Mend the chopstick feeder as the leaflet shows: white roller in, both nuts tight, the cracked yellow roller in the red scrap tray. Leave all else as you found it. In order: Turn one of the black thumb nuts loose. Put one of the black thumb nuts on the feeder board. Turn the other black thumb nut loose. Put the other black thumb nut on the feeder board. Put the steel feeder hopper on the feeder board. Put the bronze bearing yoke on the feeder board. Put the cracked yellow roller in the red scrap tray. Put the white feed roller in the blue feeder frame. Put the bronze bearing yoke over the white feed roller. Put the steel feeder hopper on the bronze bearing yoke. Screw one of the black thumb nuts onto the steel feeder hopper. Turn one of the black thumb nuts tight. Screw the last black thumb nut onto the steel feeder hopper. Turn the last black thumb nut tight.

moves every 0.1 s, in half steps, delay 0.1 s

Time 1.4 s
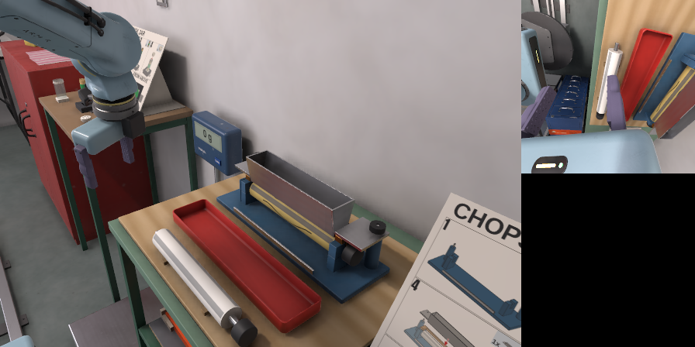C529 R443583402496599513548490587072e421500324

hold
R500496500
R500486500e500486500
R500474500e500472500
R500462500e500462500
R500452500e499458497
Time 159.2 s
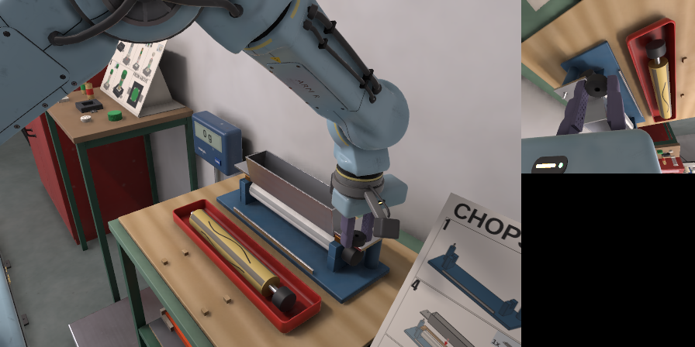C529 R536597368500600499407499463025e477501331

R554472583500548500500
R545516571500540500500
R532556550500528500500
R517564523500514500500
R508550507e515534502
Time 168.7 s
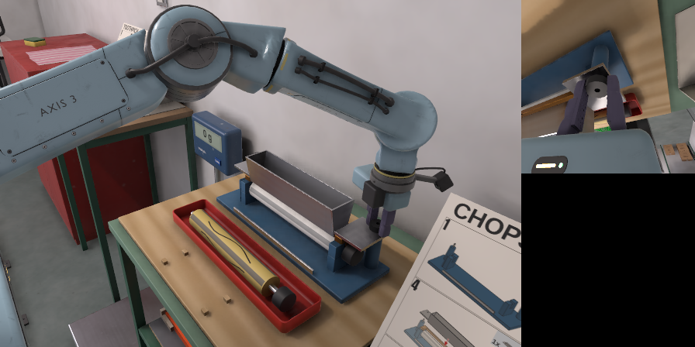C529 R553608384499600499539499408025e477529372

R511500504500410500500
R511500509500392500500
R509500512500388500500
R506502515500388500500
R503500515500388500500
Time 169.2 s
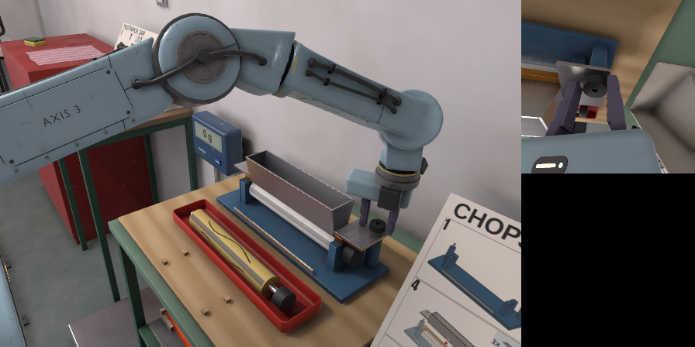C529 R556608386499600499592500461035e481530367

R500498516500386500500
R497500514500388500500
R492500514500390500500
R489500512500390500500
R487500511500388500500
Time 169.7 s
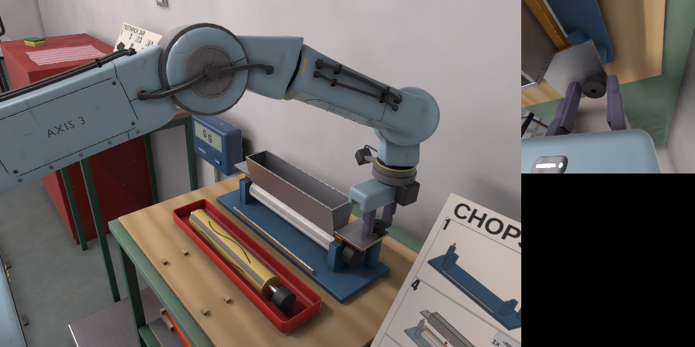C529 R555608390500600499579501561035e482530364

R486500508500388500500
R485500503500390500500
R484500500500388500500
R483500497500388500500
R485498494500390500500
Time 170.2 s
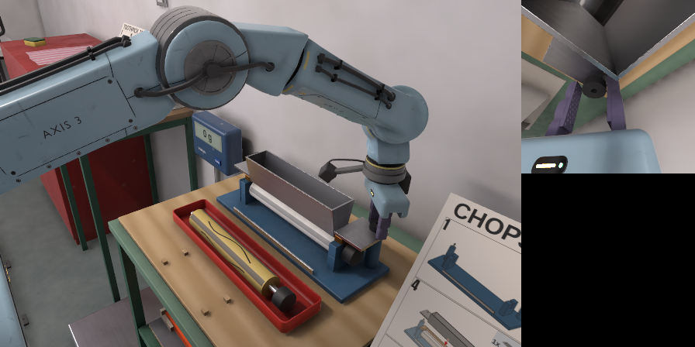C529 R551609391500600499485501599035e483526360

R487498490500388500500
R493500487500390500500
R498500487500400500500
R500500491500440500500e506500476
R499500497500478500500
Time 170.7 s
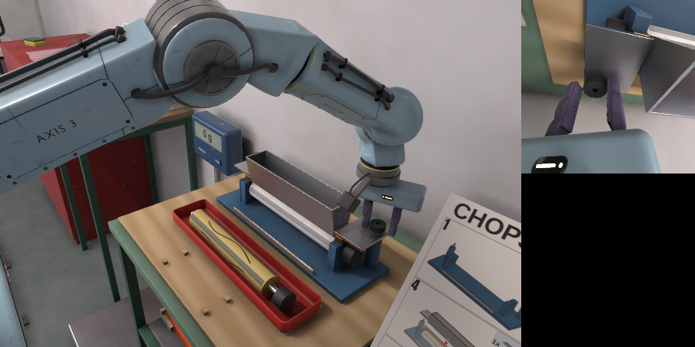C529 R549609389499600499408500540035e484523353

hold
hold
R503500499500506500465
R504500500500516500500
R504500505500552500500
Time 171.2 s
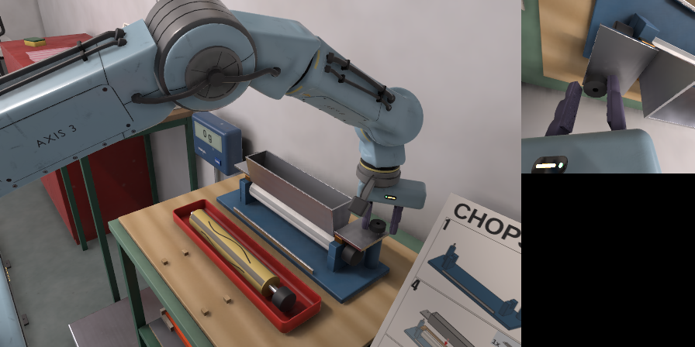C529 R549608388500600499405500532034e485523351

R505500507501590498500
R509500509500608500500
R509500508500612500500
R510500506500610500500
R510500503500610500500
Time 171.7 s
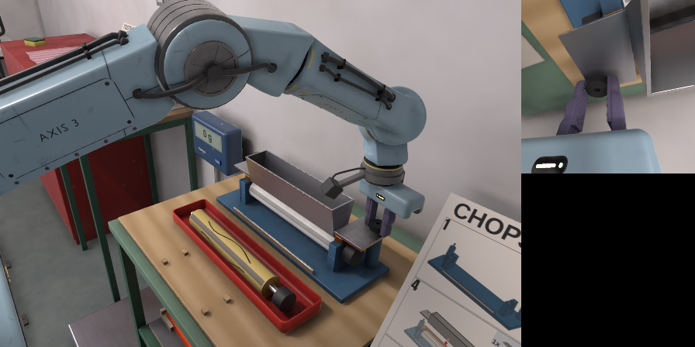C529 R551609390500600499455501589025e483525357

R512500500500610500500
R511500497500612500500
R510500494500612500500
R508500493500610500500
R507500492500610500500
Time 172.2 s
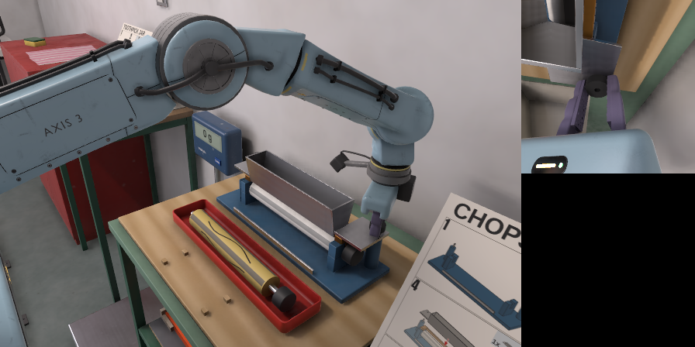C529 R554609390500600499556501583025e482528363

R505500491500610500500
R501500489500612500500
R500500488500612500500
R497500489500610500500
R494500490500610500500e491494511
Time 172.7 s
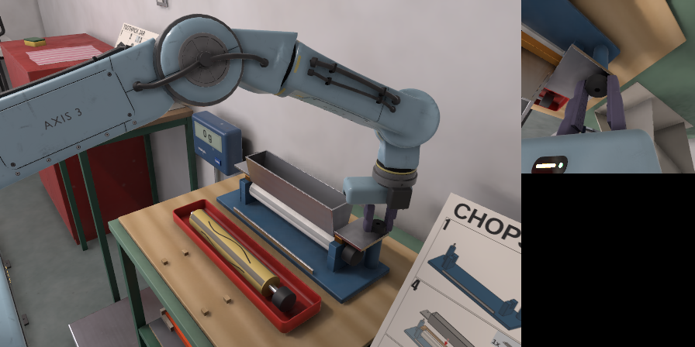C529 R555608387500600499600500494025e480530367

R492500489500612500500
R491500492500612500500
R490500494500600500500
R493500496500560500500
R497500501500520500500
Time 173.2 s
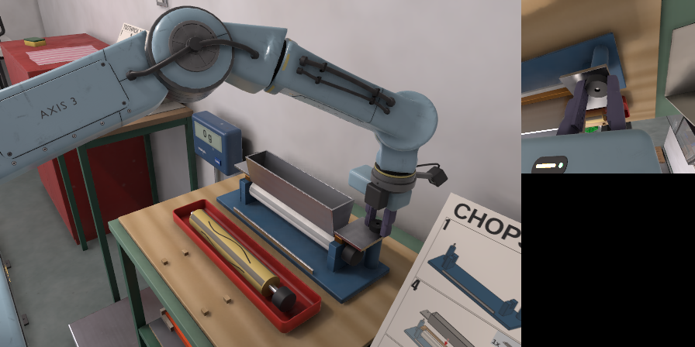C529 R553608384500600498547499412025e477529372

hold
hold
R499500497500500500510
R502500497500492500500
R508500498500452500500
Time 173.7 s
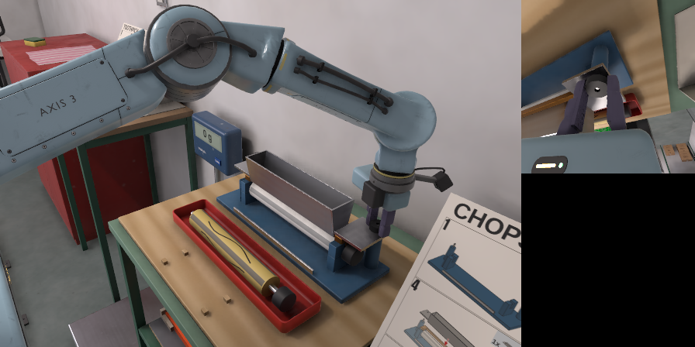C529 R553608384500600498539499408028e477529372

R512500502500410500500
R512502507500392500500
R509500512500386500500
R506500515500388500500
R502500517500388500500
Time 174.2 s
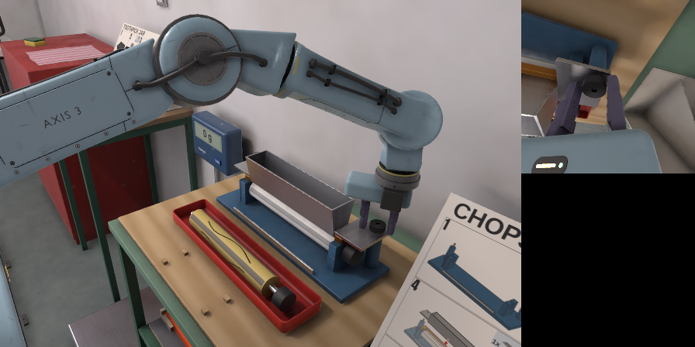C529 R556609386500600499596500472035e480530368

R499500518500388500500
R496500516499388502500
R492500514500388500500
R490500513500388500500
R488500509500388500500
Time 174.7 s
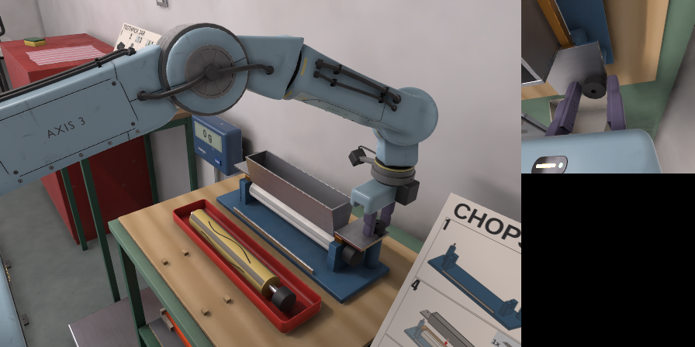C529 R555609390500600499578501562035e482531364

R484500507500386500500
R485500503500388500500
R484498500500390500500
R483500497500388500500
R485500494500388500500
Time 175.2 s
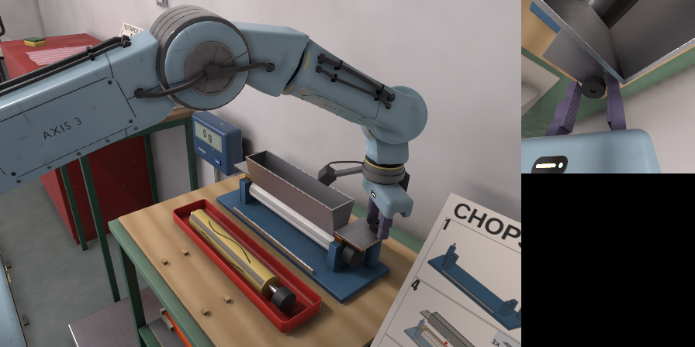C529 R551609391499600499475501597035e483526360

R487500490500388500500
R493500487500390500500
R499498486501398498500
R499500490501440498500
R499500497500480500500
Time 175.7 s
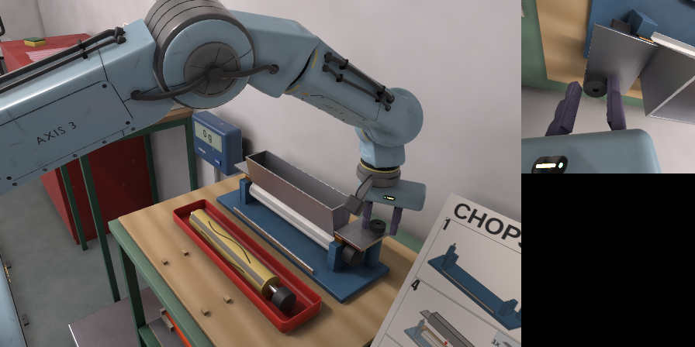C529 R549609388500600499405500533035e484523353

hold
R500500500500500500500
hold
R500500500500502500465
R502500501500504500500
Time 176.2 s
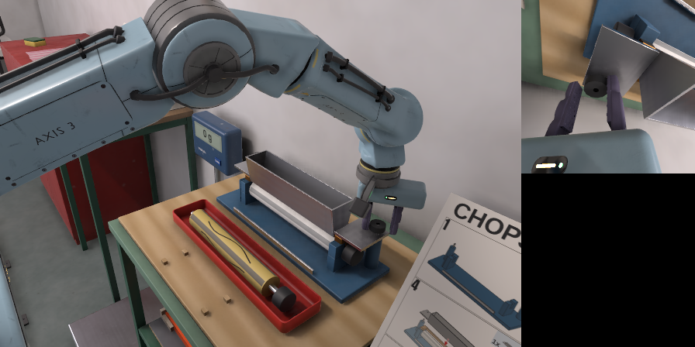C529 R549609388500600499404500529035e484522352

R502500501500514500500
R504500505500552500500e501506507
R505500507500592500500
R509500509500610500500
R509500508500610500500
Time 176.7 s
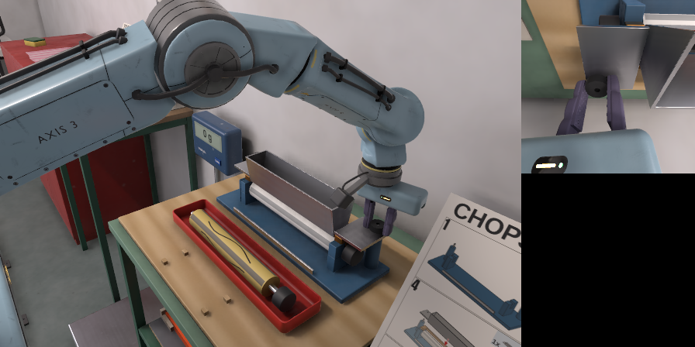C529 R550609389500600499429501570025e484523354

R510500506500610500500
R511500504500612500500
R512500500500614500500
R511500497500612500500
R510500494500612500500
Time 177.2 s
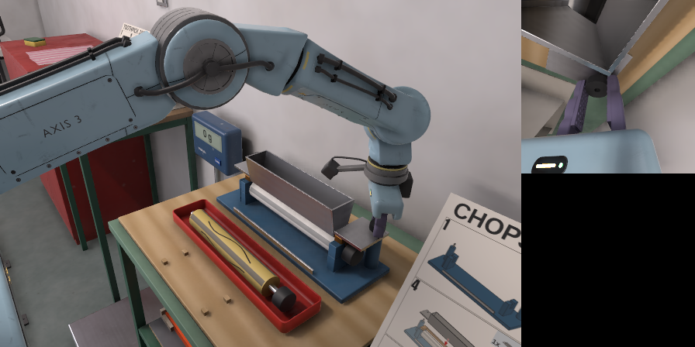C529 R553609390500600499526501596025e482527361

R508500493500610500500
R508500491500610500500
R506500490500612500500
R502500488500614500500
R500500488500612500500
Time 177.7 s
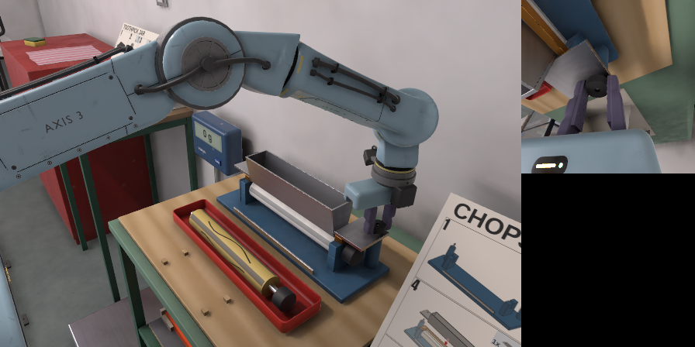C529 R555609388500600498593501535025e481530366

R498500487500610500500
R495500488500610500500
R492500489500610500500
R491500492500610500500
R490500494500600500500
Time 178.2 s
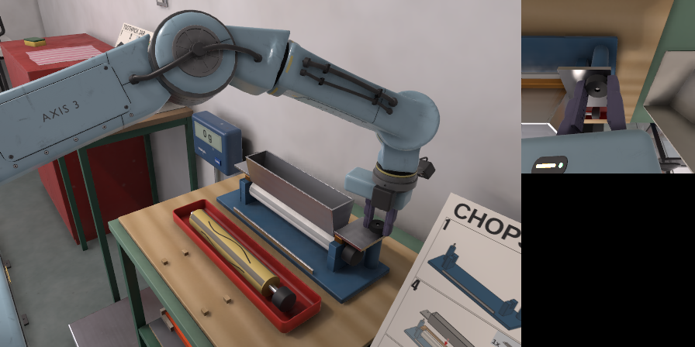C529 R554609385499600498570499429025e479530370

R493500496500562500500
hold
hold
R498500499500500500510
R499500497
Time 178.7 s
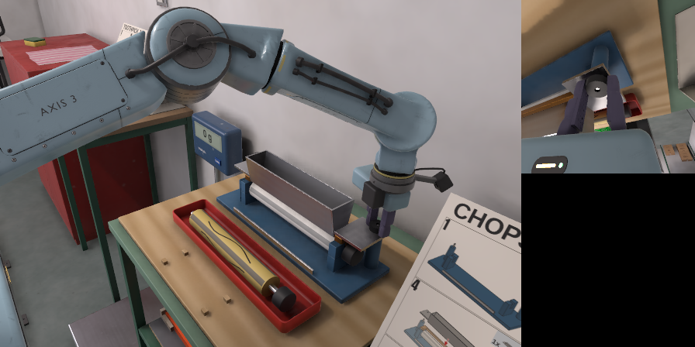C529 R553609384500600499539499408025e477530373

R502500497500490500500
R507500499500452500500
R511500504500412500500
R512500507500392500500
R511500513500388500500
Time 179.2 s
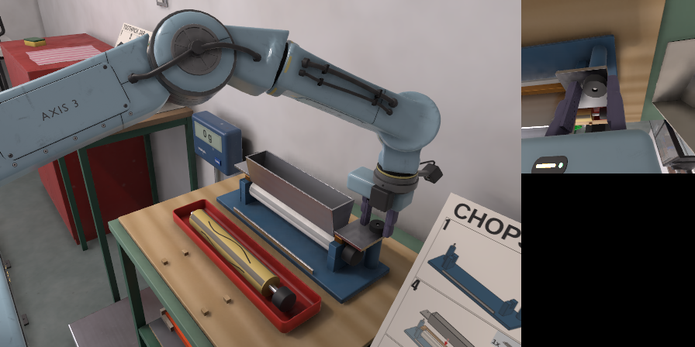C529 R554609384500600498568499426035e479530371

R507500516500388500500
R503500515500386500500
R498500515500388500500
R496500516500388500500
R494500515500388500500e505494482
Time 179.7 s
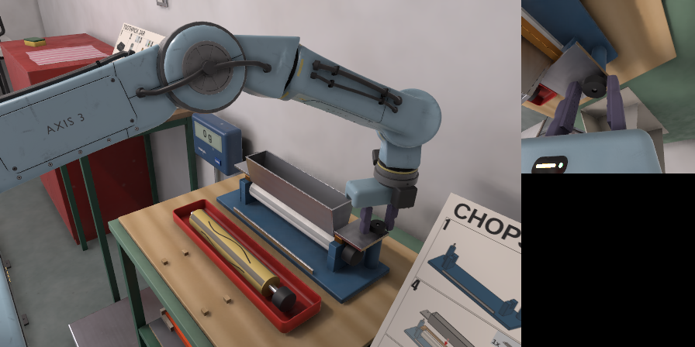C529 R556609389500600499594501533035e482531366

R490500513500388500500
R488500509500388500500
R484500507500388500500
R484500505500388500500
R484500500500390500500
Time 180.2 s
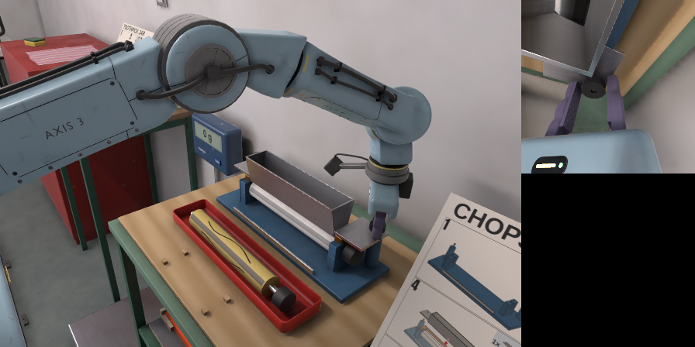C529 R553609391500600499517501599035e482528362

R483500497500390500500
R486500492500390500500
R487498490500388500500
R493500487500392500500
R498500487500400500500
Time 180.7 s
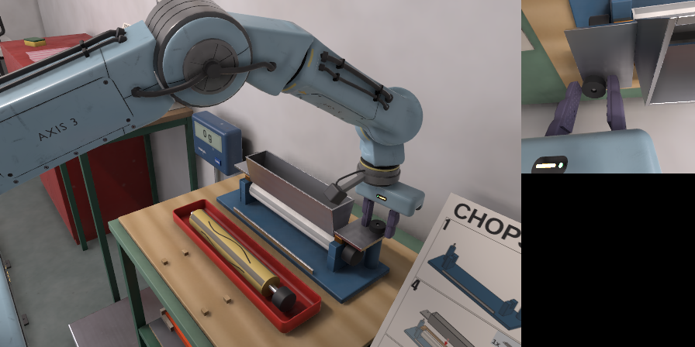C529 R549609390499600499423500564035e483524356

R499500490500438500500
R499500497500478500500
hold
hold
R500500500500504500465
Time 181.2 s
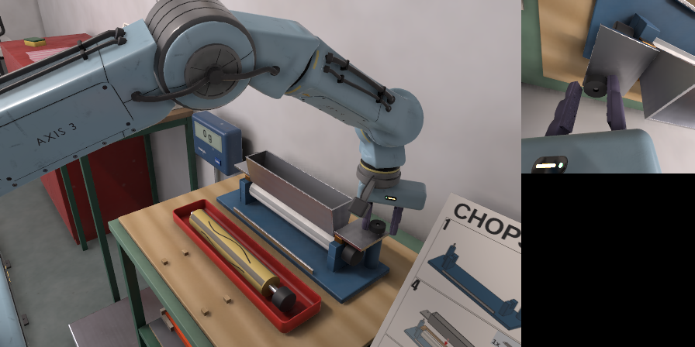C529 R549609388499600499405500531035e484523352

R502500501500516500500
R504500505500552500500
R507500508500590500500
R507500508500608500500
R509500508500612500500
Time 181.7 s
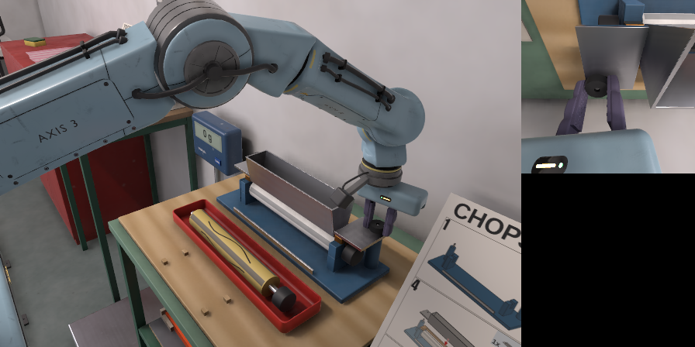C529 R550609390499600499429500571025e484524355

R510500506500614500500
R510500503500612500500e499514518
R512500500500610500500
R511500497500610500500
R509500496500612500500
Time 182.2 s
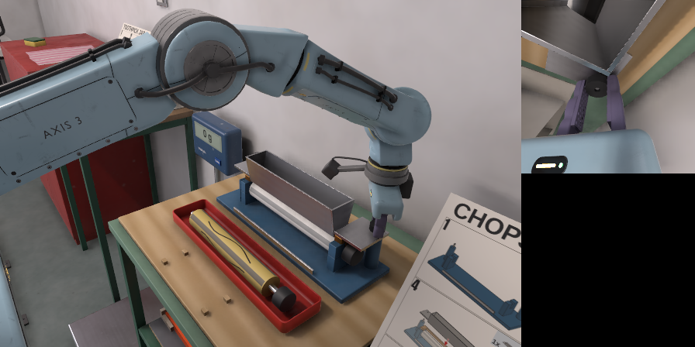C529 R553609390500600499527501596025e482527361

R508500493500610500500
R507500492500612500500
R505500491500612500500
R501500489500612500500
R500500488500610500500
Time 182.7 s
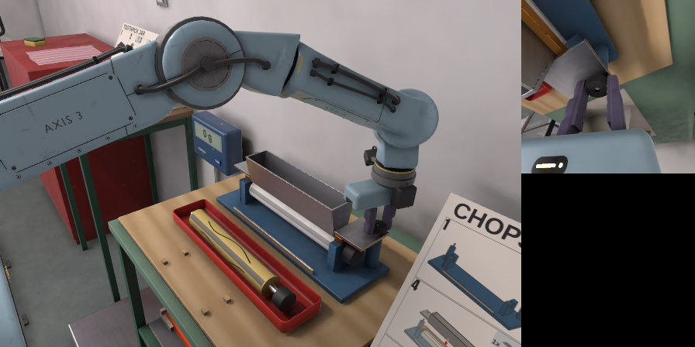C529 R555609388500600499597500525025e481530365

R497500489500610500500
R494500490500612500500
R493500492500612500500
R491500492500612500500
R490500494500600500500
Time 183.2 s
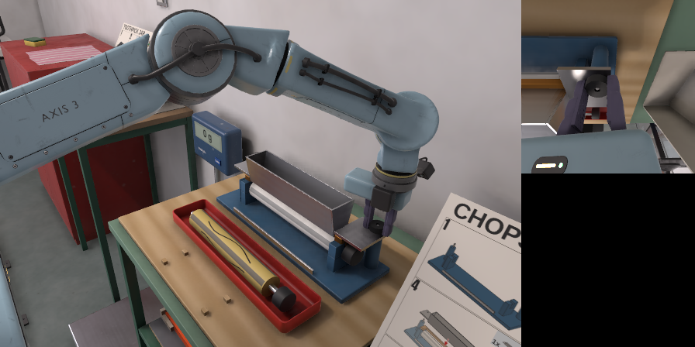C529 R554609385500600498570499429025e479530370

R495500497500560500500
hold
hold
R500500500500500500510
R501500498
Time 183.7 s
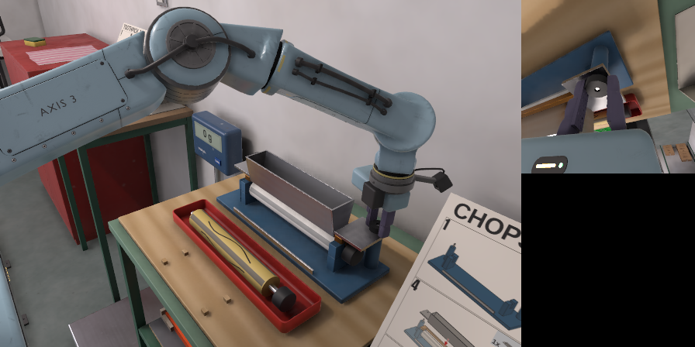C529 R553609384500600498539498408025e477530374

R502500497500492500500
R507500499500452500500
R511500504500410500500
R512500507500392500500
R509500512500388500500
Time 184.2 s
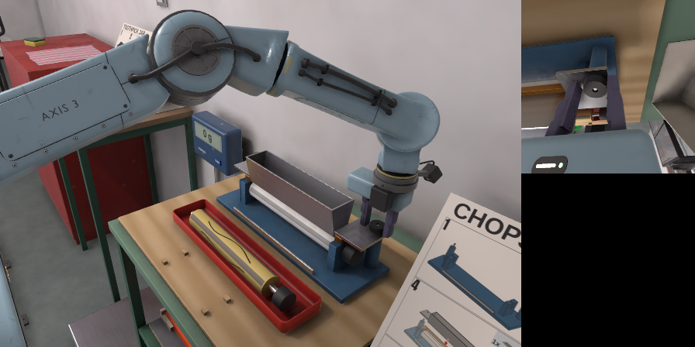C529 R555609385500600498575499434035e478530371

R506500515500388500500
R503500515500388500500
R501500514500388500500
R496500516499388502500
R492500514500390500500
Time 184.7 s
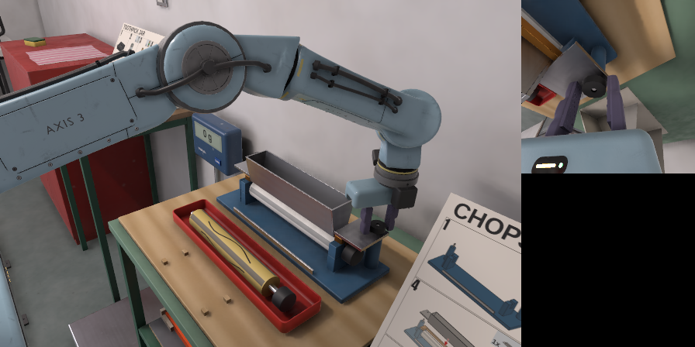C529 R556609389500600499594500533035e482531366

R490500513500388500500
R488500509500388500500
R484502507500388500500
R484500505500388500500e501480478
R484498500498388499500e505480475
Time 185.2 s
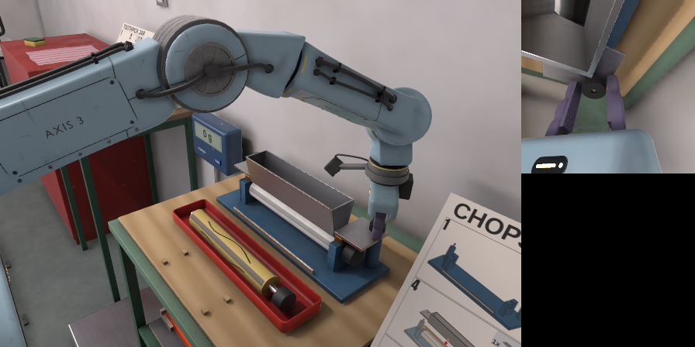C529 R552609391500600499517501598035e482529363

R484500496500388500500
R484500496500388500500
R489500491500390500500
R493500487500392500500
R497500485500400500500
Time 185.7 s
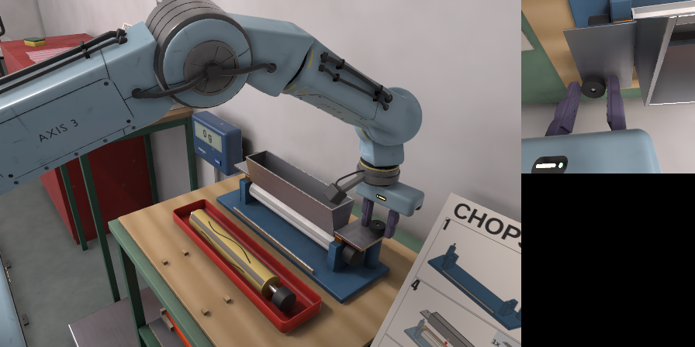C529 R549609390500600499423501564035e483524356

R498500492500438500500
hold
hold
hold
R503500499500504500465
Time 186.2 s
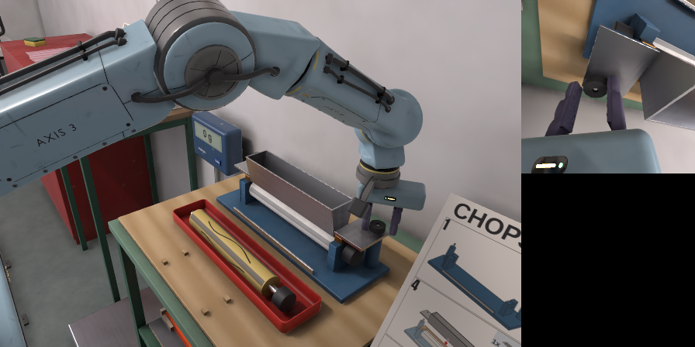C529 R549609388500600499405500531035e484523352

R502500501500514500500
R504500505500552500500
R507500508500590500500
R509500509500608500500
R509500508500612500500
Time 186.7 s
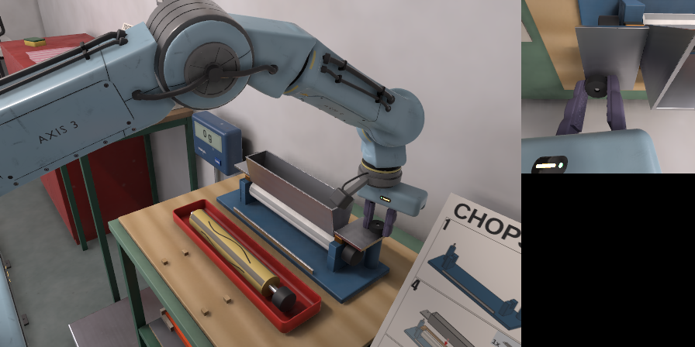C529 R550609389500600499429501571025e484524355

R510500506500612500500
R511500504500612500500
R512500500500612500500
R511500497500610500500
R510500494500612500500
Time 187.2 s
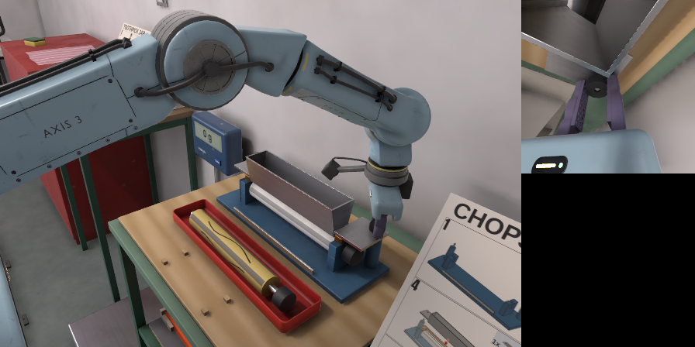C529 R553609390500600499527501596025e482527362

R508500493500610500500
R507500492500610500500
R506500490500612500500
R501500489500610500500
R500500488500610500500
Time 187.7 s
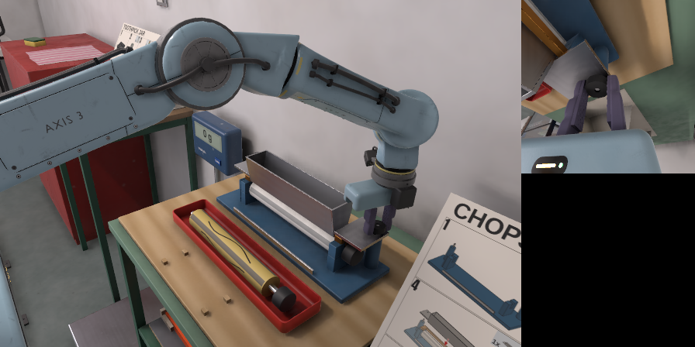C529 R555609388500600499597501525025e481530366

R497500489500612500500
R494500490500610500500e491494511
R492500489500610500500
R491500492500612500500
R490500494500602500500
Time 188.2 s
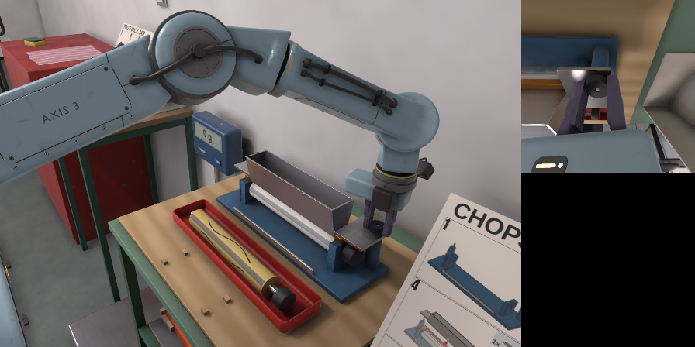C529 R554609385500600499570499429025e479530370

R493500496500560500500
hold
R498500499500502500500
hold
R500500500500500500510
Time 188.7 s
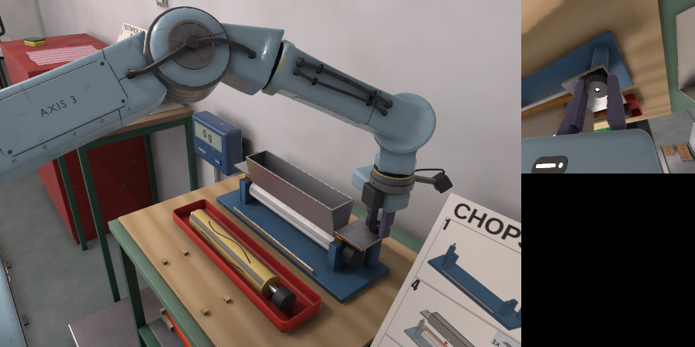C529 R553609384500600499539499408025e477530373

R499500497
R502500497500488500500
R507500499500450500500
R512500502500412500500
R512500507500396500500
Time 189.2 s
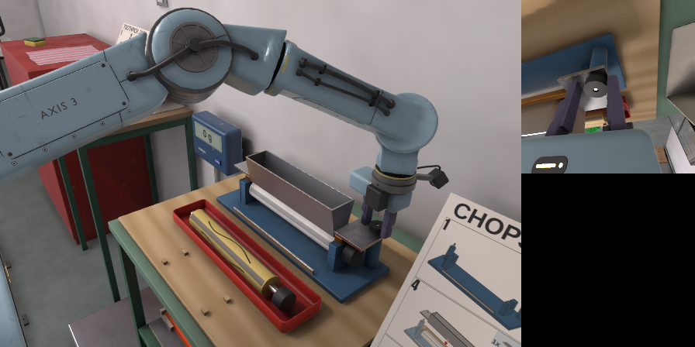C529 R554609384500600499553499415035e478530372

R509500512500392500500
R506500515500394500500
R503500515500392500500
R500500516500392500500
R497500514500392500500
